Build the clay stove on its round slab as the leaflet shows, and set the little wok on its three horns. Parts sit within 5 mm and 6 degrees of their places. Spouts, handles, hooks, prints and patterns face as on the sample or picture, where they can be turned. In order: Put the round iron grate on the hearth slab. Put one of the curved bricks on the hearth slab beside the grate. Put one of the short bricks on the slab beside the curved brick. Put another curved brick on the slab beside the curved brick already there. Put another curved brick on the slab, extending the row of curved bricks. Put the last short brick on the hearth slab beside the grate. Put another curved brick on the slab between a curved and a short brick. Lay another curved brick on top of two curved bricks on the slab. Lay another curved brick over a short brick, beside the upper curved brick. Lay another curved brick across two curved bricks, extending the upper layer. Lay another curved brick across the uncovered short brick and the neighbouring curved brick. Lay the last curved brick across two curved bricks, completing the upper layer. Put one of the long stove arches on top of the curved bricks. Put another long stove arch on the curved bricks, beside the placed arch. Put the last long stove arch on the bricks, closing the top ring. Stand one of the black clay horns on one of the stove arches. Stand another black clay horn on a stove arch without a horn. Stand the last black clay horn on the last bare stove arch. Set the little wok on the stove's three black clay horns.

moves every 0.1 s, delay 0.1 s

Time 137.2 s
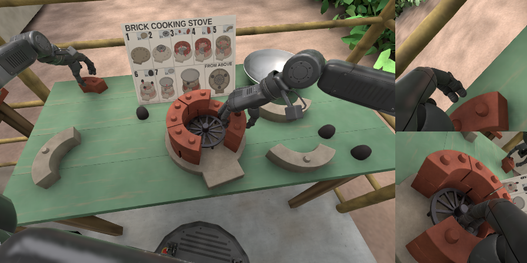C555 R526603332500600502402500518048t515514624i524577626m507576626r490543556l478542551e610548282 L382616403500600500489500401057t515490624i524418625m506417625r490460566l479460559e388552303 E511552

R501495498t500498500i500503500m500503500 L502515499t500496500i500505500m500505500
R501485498t500493500i500508500m500508500r500498504l500499502 L501508499t500496500i500505500m500505500
R502473498500499500500t500492500i500509500m500508500l501498505e500486500 Lt499496500i500505500m500505500
R509463495500492500500t500495500i500506500r500498507l500499504e502484498 Lt499496500i500501500m500505500
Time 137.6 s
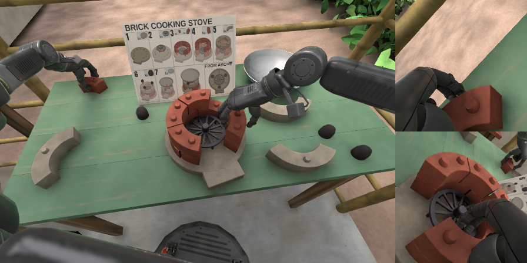C555 R526600332500600501402500518058t514510624i524583626m507582626r490542558l478541552e610547281 L383622403500600500489500401046t516485624i524424625m506423625r490460566l479460559e389556304 E511552

R518459492500483500500e504486496 Lt500501500i500499500m500505500
R528468488500474500500r500499504l500500502e506496494 Lt500494499i499503499m500502499
R534481486500469500500t501501500r500500502e505502495 L501498498t501481497i499510499m500508498r500500498l500500498
R537494484499466500500r500500502l500500502e503506497 Lt502469492i498515497m499513495r500500497
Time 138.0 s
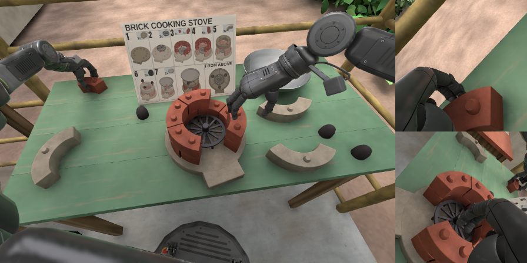C555 R533586329500600502400500494065t514506624i524586626m507586626r490540564l478540556e612542280 L383622403500600500489500401044t515484624i524426625m506426625r490460566l479460559e389556304 E511552

R537501484499465500500r500500502l500500502e501506499 Lt503467491i499516497m499515495l500500497
R536506484499465500500e500507500 Lt503466490i498517496m499517494r500500497
R536509484499465500500e500507500 L501495499r500500497l501499498
R536514484499466499500l501499501e500507500 L501483499r500500497l501499498
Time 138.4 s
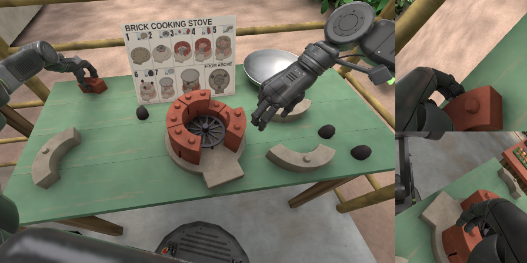C555 R547587323499600501413500450065t515507624i524586626m507586626r490540566l478540559e613544278 L383622403500600500489500401041t515482624i523426625m506426625r490460562l479460556e389556304 E511552

R537516484499466499500e500507500 L501469498r500500497l500499498
R537519483500465499500e501507499 L505450495
R537520483500465500500e501506499 L512440488500501500500r500499497l500500498
R536523483500466499500e502497498 L524443476500504500500
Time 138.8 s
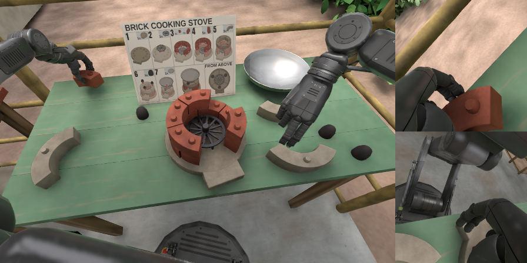C555 R560593317499600501445500417065t515507624i524586626m507586626r490540566l479539559e614547277 L384610401500600500489500401041t515482624i523426625m505426625r490460559l479459554e386551301 E511552

R535523484499468499500e502488498 L535456464500506500500l500499498
R531523485500471499500e502484498 L545470455500507500500i499518496r499499499
R527523488500474499500e503490496 L549477451500507500500
R520522491500481500500e501498499 L551481449499508500500
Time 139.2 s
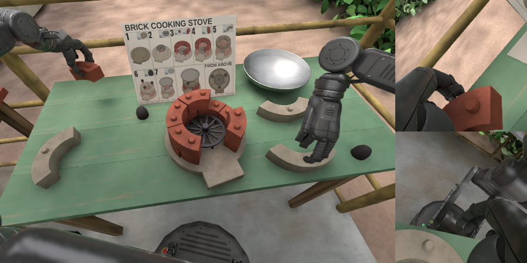C555 R573602312500600500483500401065t515507624i524586626m507586626r490540566l479539559e616544276 L397595388500600501482500402041t515482624i524426625m505426625r490458557l478458551e376543290 E511552

R514521494500487500500 L552482450499508499500r500499499
R507514496500494500500 L553482452499509499500
L556481455500509499500
L560481460500508500500
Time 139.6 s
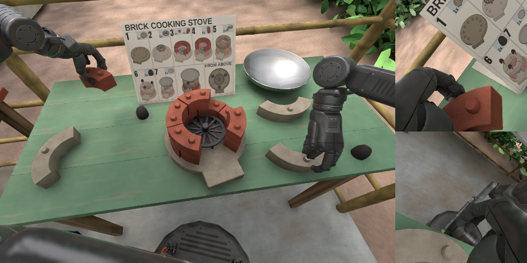C555 R577609310500600500499500400065t515507624i524586626m507586626r490540566l479539559e616544275 L416588370500600500471500404041t515482624i524427625m506426625r490458556l478458551e370543279 E511552

L564481469500508500500e506491513
L569481479499508500500e513487526
L571482487499509500500e521484536
L573485492499508500500e528486542
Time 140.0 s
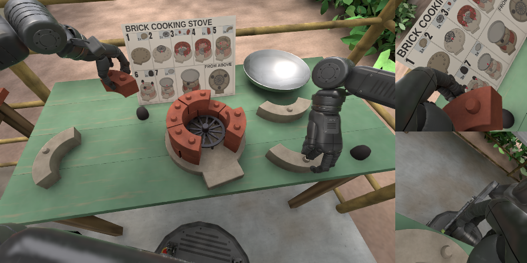C555 R577610311500600500499500400065t515507624i524586626m507586626r490540566l479539559e616545276 L441582359500600501462501408041t515482624i524427625m506427625r490458556l478458551e372540283 E511552

L572487494500508500500e533486543
L574490494500508499500e538486544
L572493494500508499500e543488540
L573496494500508499500e546489540
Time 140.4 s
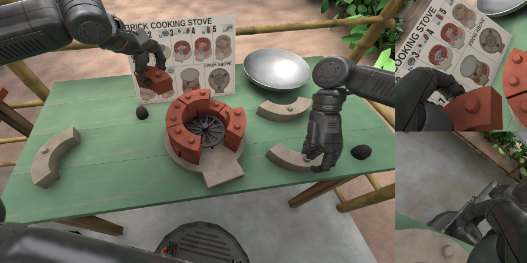C555 R577610310500600500499500400065t515507624i524586626m507586626r490540566l479539559e616544275 L468578357500600500452500412041t515482624i524427625m506427625r490458556l478458551e383535298 E511552

L573499495500508500500e551490538
L572500495500509500500
L571501495500508500500
L564504495500507499500
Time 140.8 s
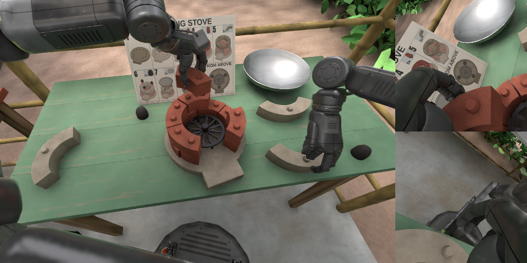C555 R577610310500600500499500400065t515507624i524586626m507586626r490540566l479539559e616545275 L496578356500600500442500418041t515482624i524427625m506427625r490458556l478458551e403531314 E511552

L556509495501506499500e547503519
L538514496501505499500e534504512
L522517497
L507513498
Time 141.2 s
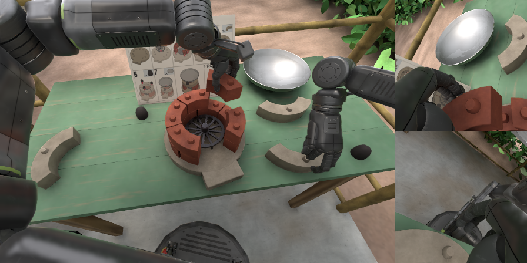C555 R577610310500600500499500400065t515507624i524586626m507586626r490540566l479539559e615544275 L516583354500600500436500423041t515482624i524427625m506426625r490458556l478458551e420531322 E511552

hold
L499498500
hold
hold
L499498499
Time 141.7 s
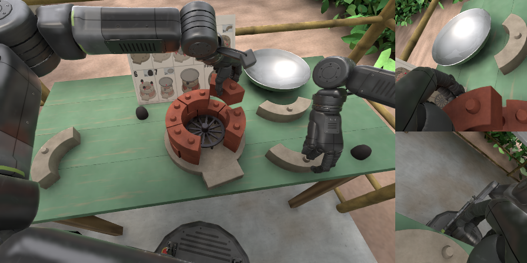C555 R577610310500600500498500400065t515507624i524586626m507586626r490540566l479539559e616544275 L517586354501600500436500423041t515482624i524427625m506427625r490458556l478458551e423533322 E511552

hold
R498499500 L497499499
Lm500516495r500499500
R498499499
L498498499
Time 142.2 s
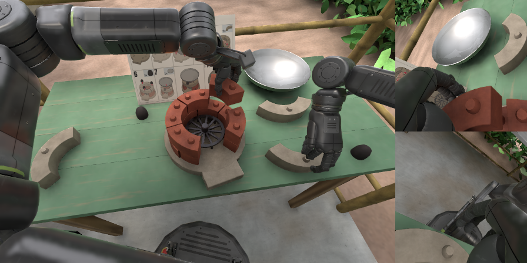C555 R577610310500600500498500400065t515507624i524586626m507586626r490540566l479539559e615544275 L517586354501600500436500423041t515482624i524427625m506426625r490457556l478458551e422533322 E511552

hold
hold
L502507502499500500500
L503516504498500500500
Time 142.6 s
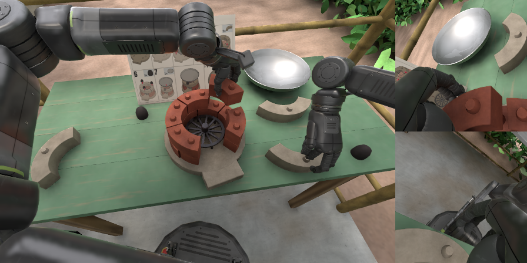C555 R577610310500600500498500400065t515507624i524586626m507586626r490540566l479539559e615545275 L517586354501600500436500423041t515482624i524427625m506426625r490457556l478458551e422533322 E511552

L502525503
L500526500
L498525498
L498521497
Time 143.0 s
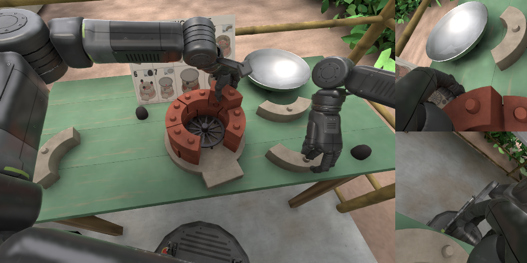C555 R577610310500600500498500400065t515507624i524586626m507586626r490540566l479539559e615545275 L517595355500600498436499423041t515482624i524427625m506426625r490457556l478458551e423538323 E511552

L498515498
L499511498
L499505499e501501500
Le501498500
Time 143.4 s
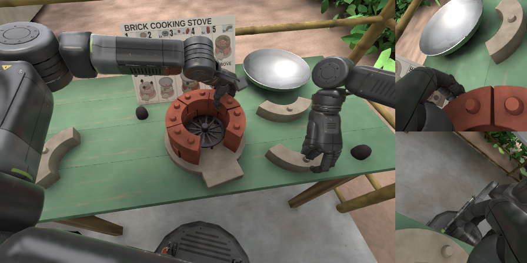C555 R577610310500600500498500400065t515507624i524586626m507586626r490540566l479539559e616545275 L517602355501600498436499423041t515482624i524427625m506426625r490457556l478458551e423543323 E511552

hold
hold
hold
R499507501 Lt501483497i499509498m500508498
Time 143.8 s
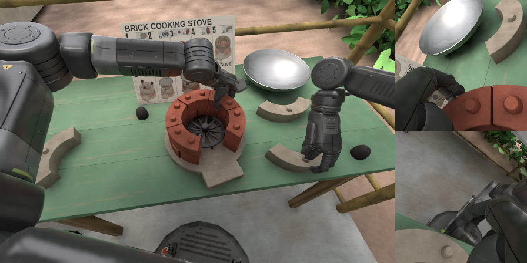C555 R577610310500600500498500400065t515507624i524586626m507586626r490540566l479539559e615545275 L517603355501600498436499423041t515482624i524427625m506426625r490457556l478458551e423542324 E511552

R499515501500499499500t500503500i500499500m500497500 Lt500499500i500501500m500501500
R499523500t500505500i500496500m500495500 Lt500501500i500499500m500499500
R500524500m500495500 L500499499t500501500i500498500m500498500
R500521499t500505500i500496500m500495500 L500498499t500501500i500498500m500498500
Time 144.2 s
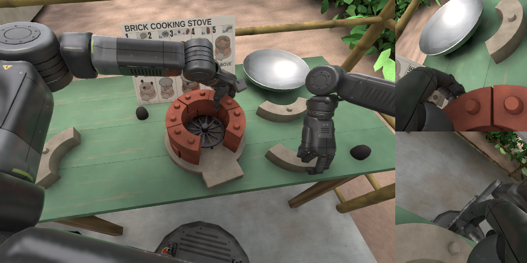C555 R577616311501600500499500400058t515510624i524584626m507583626r490540566l479539559e614547276 L517603355501600498436499423045t515485624i524425625m506425625r490457556l478458551e423542324 E511552

R500516499t500504500i500496500m500495500 L500495499t500502500i500497500m500497500
R499508499t500504500i500496500m500494500 L499483499t500507500i500492500m500492500r500502503l500502502
Rt500504500i500495500m500494500 L496471498t500509500i500490500m500490500r500503504l500501503
Rt500504500i500494500m500494500 L482461495500503500500t500506500r500502507l501502506
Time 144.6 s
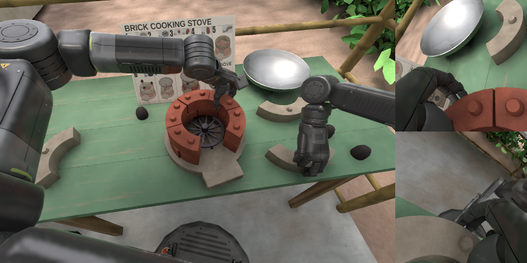C555 R577622311501600500499500400048t515515624i524579626m507577626r490540566l479539559e614551277 L517599355501600498436499423055t515489625i524419625m506419625r490458558l478459552e423541323 E511552

Rt500499500i500494500m500500499 L464460490500507500500
Ri500494500 L445469486500511500500r500500504l500500503e444486477
Rt500502500i500498500m500498500 L435484483500514500500r500500502l500500502
Rt501517497i499493498m499491498r500500499l500500499 L429494482500515500500t500499500r500500502l500500502
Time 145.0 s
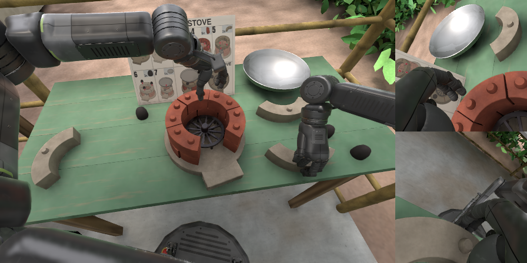C555 R577622311500600500499500400046t515514625i524573626m507575625r490540566l479539559e614551277 L503586351500600499429499430065t515494625i524414625m506414625r490460564l478460558e411535319 E511552

Rt502531493i498487497m499485496r500500497l500500497 L429497481500515500500
Rt503539488i498482495m499482494l501500497 L429498481499514500500r500500501
Rt503537489r500500497 L429499481499515500500
Rt503538488i498480495m500481493r500500497l501501498 L429501481499515500500
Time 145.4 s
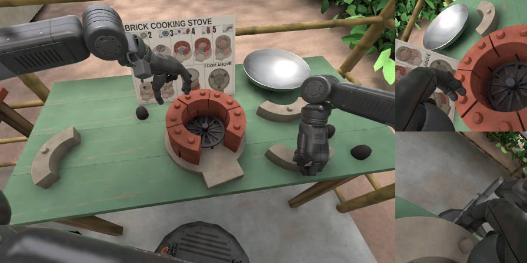C555 R577622311501600500499500400041t515517624i524573625m506573625r490540563l479539557e614551277 L476585345501600499417500445064t515493625i524414625m506414625r490460566l478461559e386538302 E511552

R500498499l500500498 L434504482500514500500
Rr500500497l500500498 L455503487500509500500
Rr500500497l500500498
R501498500
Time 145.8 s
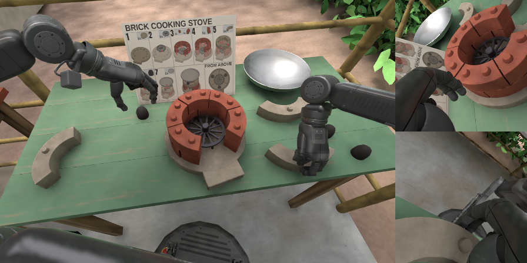C555 R577622311501600500499500400041t515517624i524573626m507573625r490540560l479539554e614551277 L455586339501600499409501458064t515493625i524414625m506414625r490460566l478461559e372543283 E511552

Rr500501498l500501498
hold
hold
Rr499501499l500501499
R500497498
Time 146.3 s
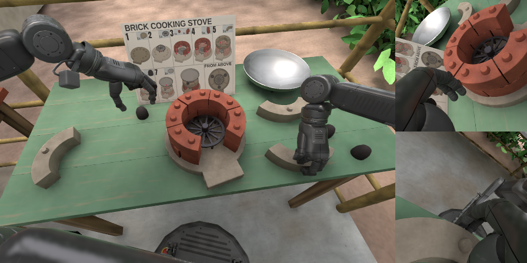C555 R577622311501600500499500400041t515517624i524573626m507573625r490541558l479541552e614551277 L455586339501600499409500459064t515493625i524414625m506414625r490460566l478461559e372543283 E511552

hold
R501497499t504538488r500501499l500501499
hold
hold
R500497499
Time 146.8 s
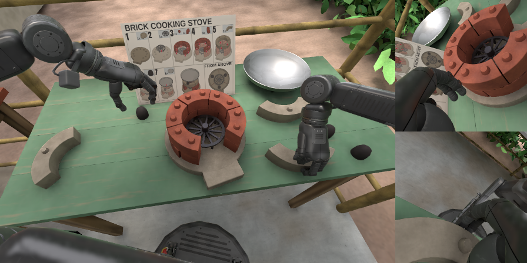C555 R577622311501600500499500400041t515517624i524573626m507573625r490542556l478542551e614551277 L455586339501600499409500459064t515493625i524414625m506414625r490460566l478461559e371543283 E511552

R500490499 L487502495500503500500
R500477499e503487497 L462506489500508500500
R498458500501503500500e503479498 L439511483500512500500
R495440501501507500500e503469497 L430513480501514500500
R490431505501516500500e501463497 L430515480500515500500
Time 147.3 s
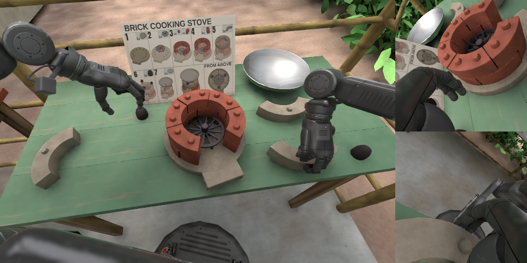C555 R577615311501600500498500400041t515517625i524572626m507573625r490542556l478542551e615547276 L442589336500600499406500466064t515493625i524414625m506414625r490460566l478461559e367544273 E511552

R486434510500526500500e499464497 L431515482500515500500
R482445514500534500500e499475497 L433515483500515501500
R480456515500537501500e500484497 L433516482500514501500
R480462514501537500500e501486496 L433516481500514501500
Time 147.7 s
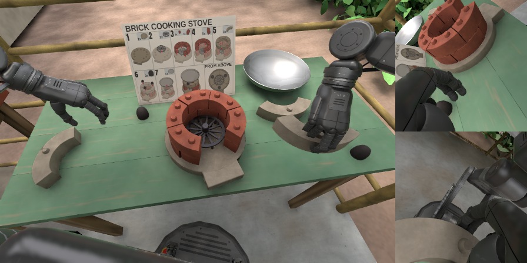C555 R573594314501600500474500403041t515517625i524572626m507573625r490542556l478542551e615535276 L419594330501600499401501483064t515493625i524414625m506414625r490460566l478461559e363546258 E511552

R481468514501537500500e503491494 L433515481500514500500
R481472513501537500500e504493493 L437516482500514500500e498503492
R481477513501537500500e505493491 L444518485500513501500
R481481514501538500500e506491490 L456520488500510501500
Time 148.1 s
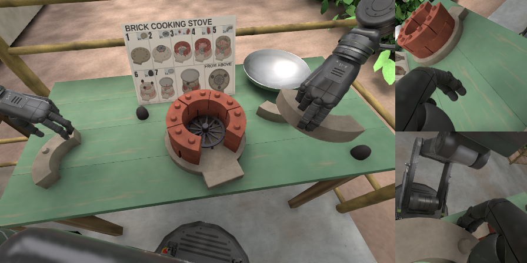C555 R565581320501600500432500427041t515517625i524572626m507573625r490542556l478542551e616531274 L393600323501600499400501501064t515493625i524414625m506414625r490460566l478461559e362546251 E511552

R481484514501538500500e506492490 L471520492500506501500
R481488514500537500500e505491490 L485516495500503501500
R481489513501537500500e505489489 L495508498
R481491514501537500500e504487489
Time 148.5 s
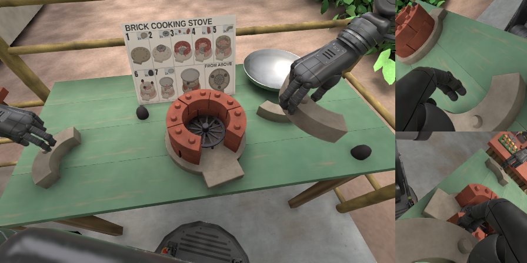C555 R557574326501600499403500475041t515517625i524572626m507573625r490542556l478542551e618528270 L377609318501600499401501513064t515493625i524414625m506414625r490460566l478461559e362546252 E511552

R481493513501537500500e502486491
R481495514501537500500t505538488r500501499e499484494
R480496514501538500500e495478496
R480497514501537500500e491473498
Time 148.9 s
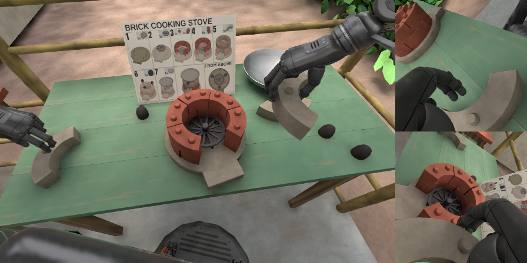C555 R550573331500600499402500518041t515517625i524572626m507573625r490542556l478542551e619523267 L377610318500600499401500513064t515493625i524414625m506414625r490460566l478461559e362546252 E511552

R480497513501538500500e484466501
R481497513500537500500e477461504
R481497514500538500500e467454507
R481498514500538499500e459454510
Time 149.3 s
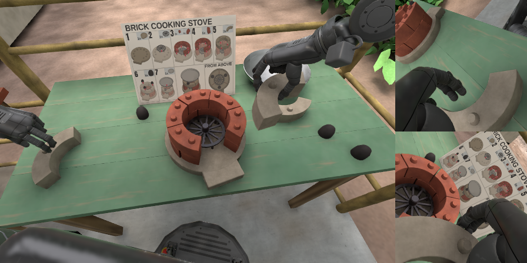C555 R541573337500600500426500567041t517517625i524572626m507572625r490543556l478542551e614512267 L377610318500600499401500513064t515493625i524414625m506414625r490460566l478461559e362546252 E511552

R481497514501537499500e459466515
R481497514500537499500e461479519
R481497515500538500500e457482521
R481498515500538500500e449482521
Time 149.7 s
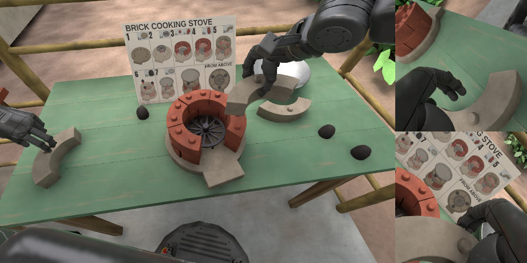C555 R533573343501600500466500594041t517517625i524572626m507572625r490543556l478542551e600499272 L377610319500600499401500513064t515493625i524414625m506414625r490460566l478461559e363546252 E511552

R480499514501538500500t502539487m499482494e446485521
R480501514501538500500e453501526
R480502514501538500500e460516531
R482506513500536501500e466527533
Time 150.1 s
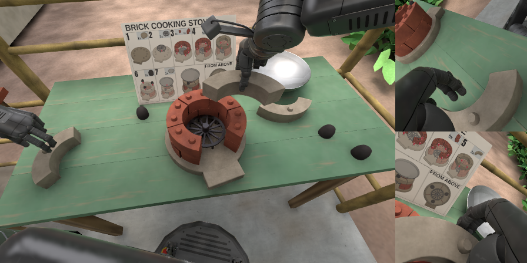C555 R527574348501600500509500600041t517517625i524572626m507572625r490543556l478542551e581494281 L377610318500600499401500513064t515493625i524414625m506414625r490460566l478461559e363546252 E511552

R484509511500533501500e463525529
R488513509500526500500e468523523
R492516506500518500500e477522518
R496514502500510500500e489520513
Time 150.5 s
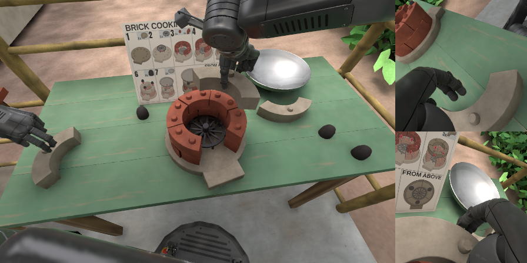C555 R519579354501600501556499583041t516517625i524572626m507572625r490543556l478542551e568504292 L377610318500600499401500513064t515493625i524414625m506414625r490460566l478461559e363546252 E511552

R499506500e496512507
R501499499500501501500e498503502
hold
R501496498
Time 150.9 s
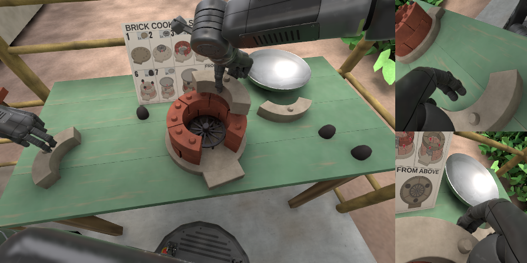C555 R518583355501600500563499577041t516517625i524572626m507572625r490543556l478542551e566509295 L378610318500600499401500513064t515493625i524414625m506414625r490460566l478461559e363546251 E511552

hold
hold
L502498499
R502497498
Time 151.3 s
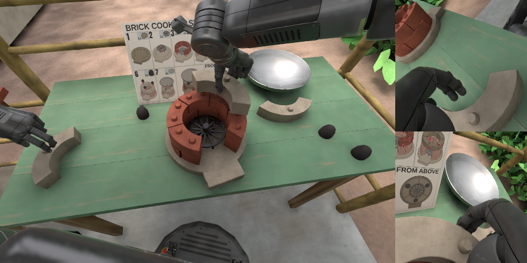C555 R518583355500600501564499577041t516517625i524572626m507572625r490543556l478542551e566509295 L377610318500600499401500513064t515493625i524414625m506414625r490460566l478461559e363546252 E511552

L502498499
R501497499499500500500
hold
hold
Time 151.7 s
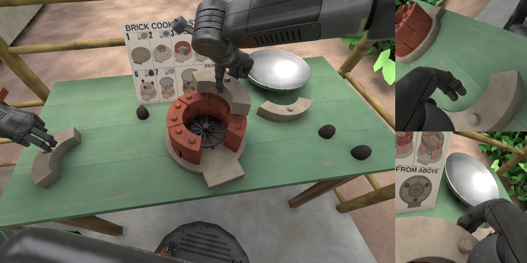C555 R518583355500600500564500577041t516517625i524572626m507572625r490543556l478542551e566509295 L378610318500600499401500513064t515493625i524414625m506414625r490460566l478461559e363546252 E511552

R502503499499499501500
R504509500498498502500
R504514500
R502513500t502538487i498482495
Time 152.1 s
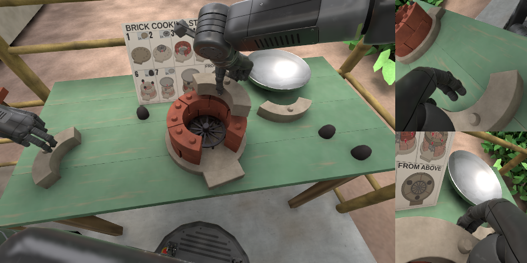C555 R518587355499600498562502578041t516517625i524572626m507572625r490543556l478542551e567511296 L378610318500600499401500513064t515493625i524414625m506414625r490460566l478461559e363546252 E511552

R501510499
R500506498
R500501498
hold
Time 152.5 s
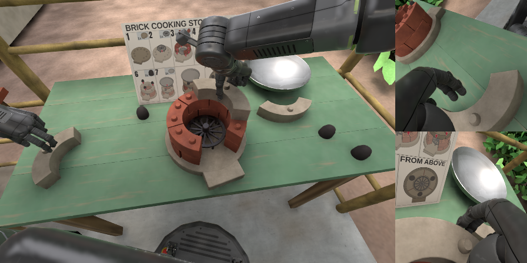C555 R518591355499600498562502578041t516517624i525572626m507572625r490543556l478542551e567514297 L378610318500600499401500513064t515493625i524414625m506414625r490460566l478461559e363546252 E511552

R501499499499500501500
hold
R501499499
R501501499500500500500t501520496i498491498m499490497 L501503499
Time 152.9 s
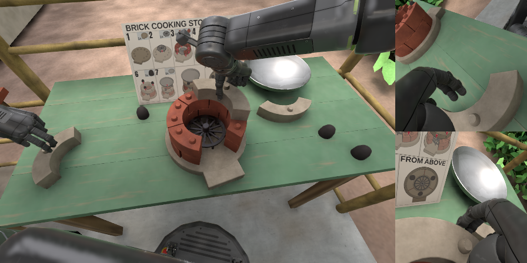C555 R518591356499600498562502578041t516517624i525572626m507572625r490543556l478542551e567514297 L378610319500600499401500513064t515493625i524414625m506414625r490460566l478461559e363546252 E511552

Rt500501500i500500501m500499500 L501511499
R501500499t500499500i500501500m500501500 L501520499501500500500t500496500i500505500m500505500
Rt500499500i500502500m500502500 L501525499
R501499499t500499500i500502500m500502500 L501524500t500496500i500505500m500505500
